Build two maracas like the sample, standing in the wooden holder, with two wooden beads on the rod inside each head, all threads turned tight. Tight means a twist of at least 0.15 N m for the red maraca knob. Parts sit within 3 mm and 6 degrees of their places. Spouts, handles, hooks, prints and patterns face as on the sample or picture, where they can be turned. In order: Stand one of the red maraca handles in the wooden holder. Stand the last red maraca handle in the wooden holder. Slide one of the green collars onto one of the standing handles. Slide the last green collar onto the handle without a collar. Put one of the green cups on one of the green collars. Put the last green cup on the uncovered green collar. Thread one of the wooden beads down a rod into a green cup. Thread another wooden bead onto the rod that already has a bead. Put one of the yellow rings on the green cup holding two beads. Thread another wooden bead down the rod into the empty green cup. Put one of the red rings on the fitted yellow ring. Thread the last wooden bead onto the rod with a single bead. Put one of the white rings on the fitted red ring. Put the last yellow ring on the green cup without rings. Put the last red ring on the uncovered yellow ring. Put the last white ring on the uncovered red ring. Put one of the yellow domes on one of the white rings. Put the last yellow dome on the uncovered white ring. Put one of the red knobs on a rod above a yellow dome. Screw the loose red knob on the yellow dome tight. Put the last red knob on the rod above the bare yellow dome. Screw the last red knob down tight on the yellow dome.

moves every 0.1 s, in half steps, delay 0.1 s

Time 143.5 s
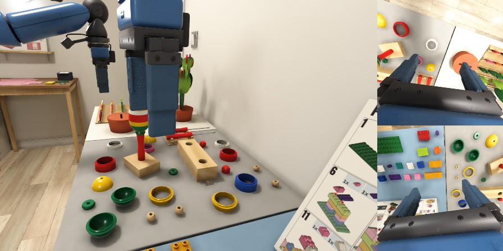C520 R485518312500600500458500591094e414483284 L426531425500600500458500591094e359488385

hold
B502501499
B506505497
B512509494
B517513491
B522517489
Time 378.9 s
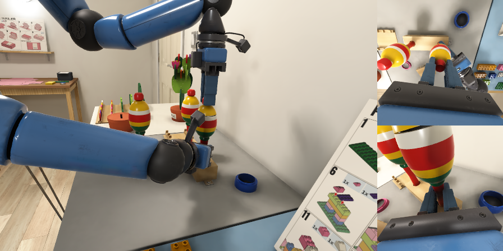C520 R512563383541531586590500457018e420510308 L511529379500600500513500401031e434488395

L497500501500492500500
L497500501500450500500
L500500500500406500500
L500500500500386500500
L499500502501384498500
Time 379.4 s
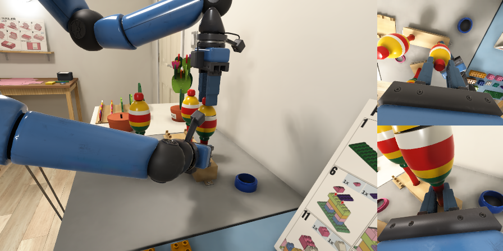C520 R512563383541531586590500457018e420510308 L510529379500600500546500411032e434488395

L499500502501384498500
L498498499500382500500
L498498499500382500500
L500498500500384500500
L500500500500384500500
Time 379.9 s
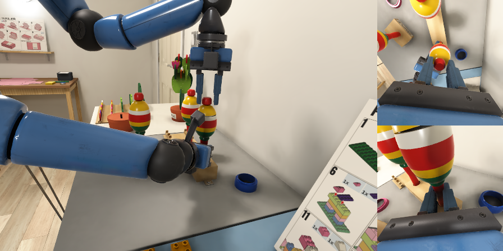C520 R512563383541531586590500457018e420510308 L510529379500600500600500502032e434488395

L499500502500384500500
L499500502500384500500
L500498500500382500500
L500498500500382500500
L498500499500384500500
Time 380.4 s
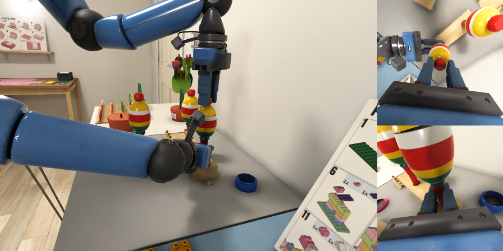C520 R512563383541531586590500457018e420510308 L511529380500600500542500591032e434488395

L498500499500384500500
L500498500500384500500
L499498502500384500500
L499500502500382500500
L498500499500382500500
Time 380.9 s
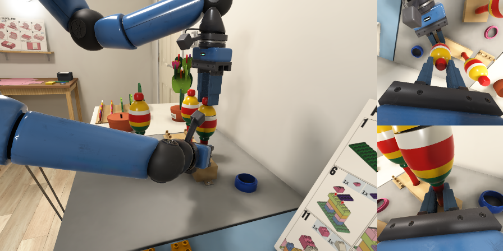C520 R512563383541531586590500457018e420510308 L511529379500600500437500578032e434488395

L500498500500384500500
L500498500500384500500
L500500500500382500500
L498500499500384500500
L497500501501392498468
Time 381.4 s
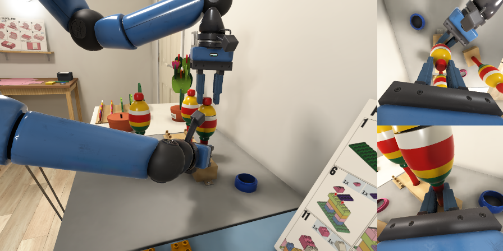C520 R512563383541531586590500457018e420510308 L511529379500600499403500477032e434488395

L500498500501430498500
L500498500500470500500
hold
hold
hold
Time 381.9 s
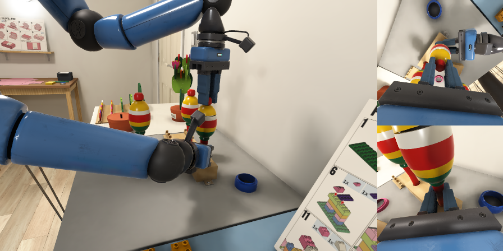C520 R512563383541531586590500457018e420510308 L510529379500600500429500430024e434488395

hold
L500500500500550500500
L500500500500600500500
L499500502500616500500
L499500502500616500500
L499500502500616500500
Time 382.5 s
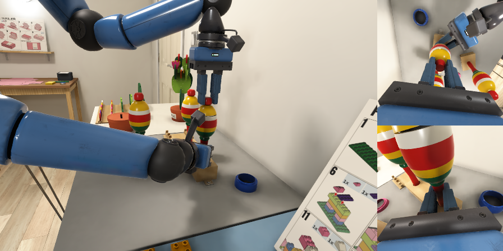C520 R512563383541531586590500457018e420510308 L510529379500600500402500482024e434488395

L500500500500618500500
L500500500500618500500
L502500501500618500500
L502500501500618500500
L502500501500616500500
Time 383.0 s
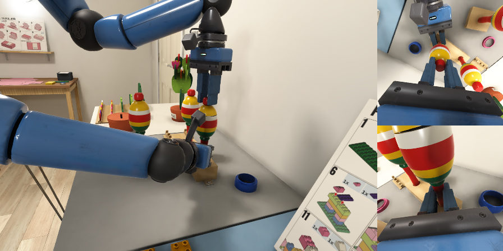C520 R512563383541531586590501457018e420510308 L510529379499600499441500581024e434488395

L500500500501616498500
L500500500501618498500
L500500500500618500500
L503500499500618500500
L501500498498618499500
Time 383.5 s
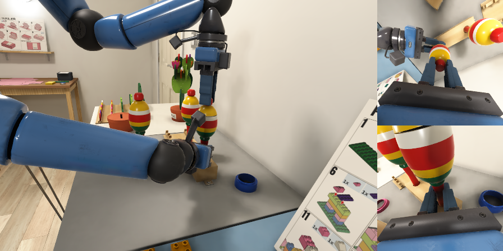C520 R512563383541531586590501457018e420510308 L510529380499600500547500588024e434488395

L501500498499618497500
L501500498499618497500
L501500498500618500500
L501500498500618500500
L499498497498618499500
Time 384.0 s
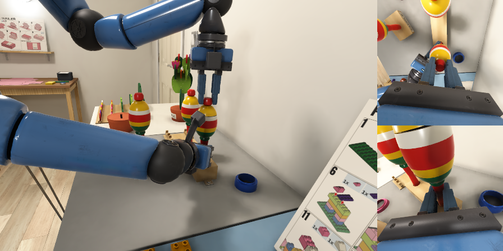C520 R512563383541530586590501457018e420510308 L510529380499600500600501496024e434487395

L498498499498616499500
L498498499498618499500
L498498499500618500500
L498498499500610500510
L500498500500568500508
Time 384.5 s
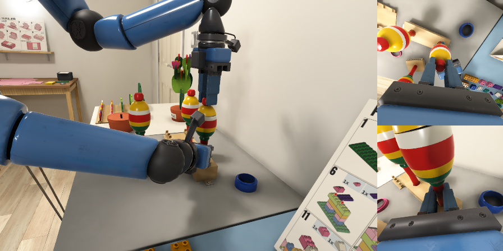C520 R511563383541530586590500457018e420510308 L510529380500600500540500408024e434488395

hold
L500498500500504500500
L498500499
hold
L497500501500490500500
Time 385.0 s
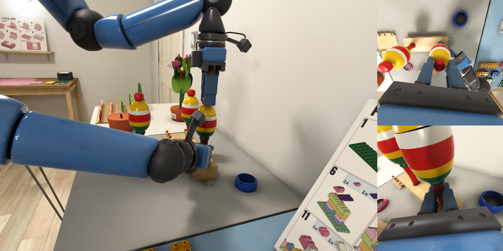C520 R512563383541531586590500457018e420510308 L511529379500600500510500401032e434488395

L499498502500450500500
L499498502500406500500
L500500500500386500500
L500500500500384500500
L500498500500384500500
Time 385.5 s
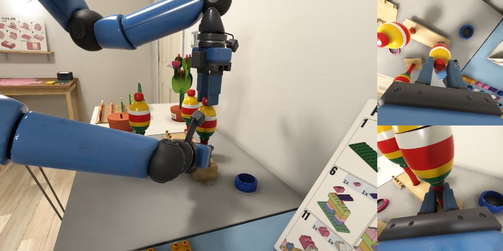C520 R512563383541531586590500457018e420510308 L510529379500600500565500424032e434488395

L500498500500384500500
L498500499500384500500
L497500501500384500500
L497500501502382501500
L500498500502382501500
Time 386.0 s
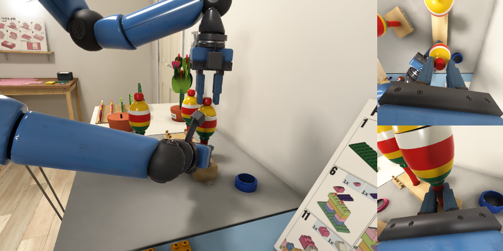C520 R512563383541531586590500457018e420510308 L510529379500600500597500524032e434488395

L500498500500384500500
L500500500500384500500
L499500502500384500500
L500498500500382500500
L498500499500384500500
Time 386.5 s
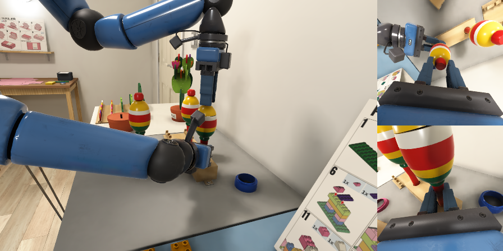C520 R512563383541531586590500457018e420510308 L511529379500600500521500598032e434488395

L498500499500384500500
L497500501500382500500
L499498502500382500500
L500498500500384500500
L500498500500384500500
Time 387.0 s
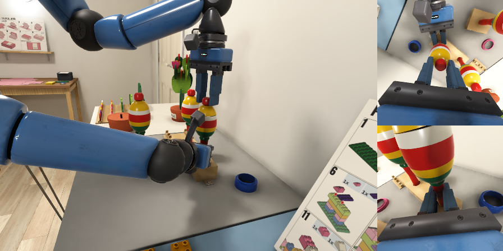C520 R512563383541531586590500457018e420510308 L510529379500600500421500562032e434488395

L500500500500384500500
L500500500500384500500
L500500500500382500500
L500498500502390501468
L497498501502430501500
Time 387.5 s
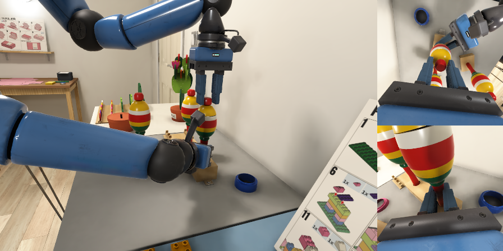C520 R512563383541531586590500457018e420510308 L511529379500600499410500456032e434488395

L498500499501472498500
hold
hold
L500500500500500500500
hold
hold
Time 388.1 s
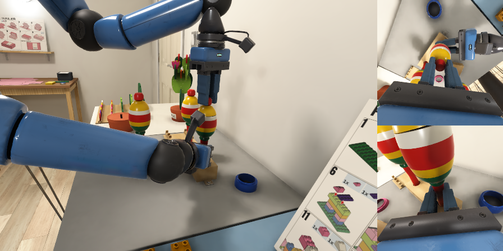C520 R512563383541531586590500457018e420510308 L510529379500600500429500430024e434488395

hold
L500500500498550499500
L500500500498600499500
L500500500500616500500
L500500500500616500500
L500500500500616500500
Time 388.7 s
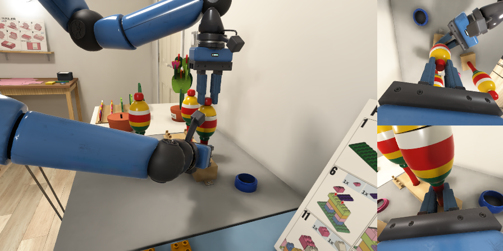C520 R512563383541531586590500457018e420510308 L510529379500600500402500482024e434488395

L499500502500618500500
L500500500500618500500
L502498501500618500500
L502498501500618500500
L500498500500618500500
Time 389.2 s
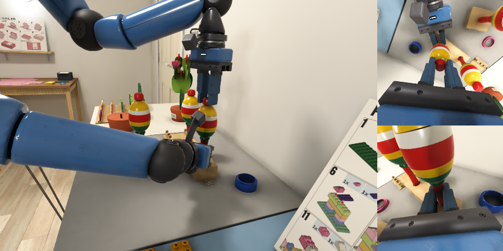C520 R512563383541531586590501457018e420510308 L510529379500600500432500573024e434488395

L500498500500618500500
L500498500500616500500
L500498500498618499500
L500498500498618499500
L500498500501618498500
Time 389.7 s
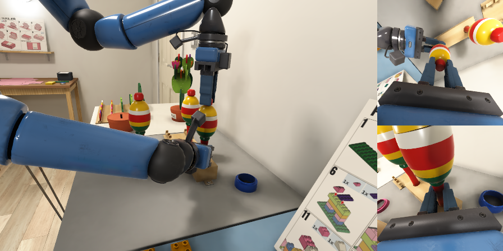C520 R512563383541531586590501457018e420510308 L510529380499600500547501588024e434488395

L501498498501618498500
L501498498500616500500
L500498500498618499500
L500498500498618499500
L500498500498618499500
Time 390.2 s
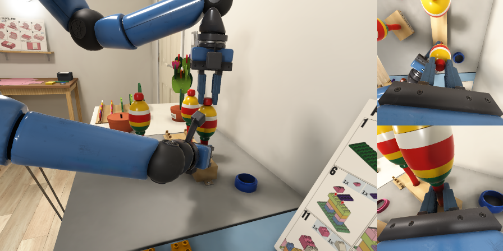C520 R512562383541530586590501457018e420510308 L510529380499600500600501508024e434488395

L501498498499618497500
L499498497501618498500
L499498497500618500500
L500498500498608499510
L499498502498568499508
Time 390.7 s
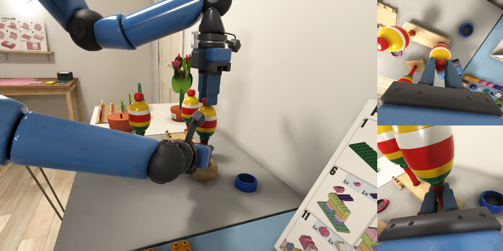C520 R512562383541530586590500457018e420510308 L510529379500600501540501408024e434488395

hold
hold
L498498499500500500500
L498500499
L500500500500492500500
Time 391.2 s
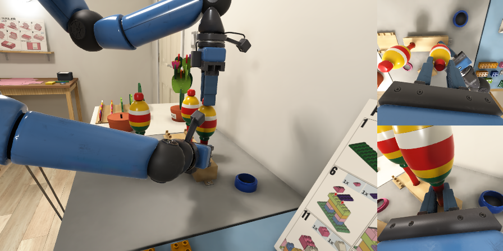C520 R512563383541531586590500457018e420510308 L510529379500600500511500401032e434488395

L500500500500450500500
L500500500500406500500
L499500502500388500500
L499498502500384500500
L497498501500382500500
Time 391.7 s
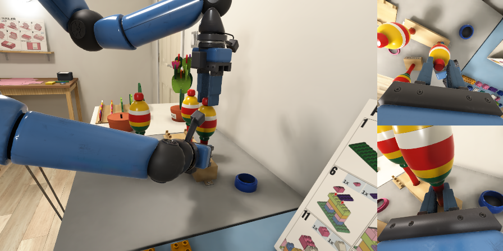C520 R512563383541531586590500457018e420510308 L511529379500600500564500423032e434488395

L498498499500382500500
L500500500500384500500
L500500500500384500500
L500500500500384500500
L498498499500384500500
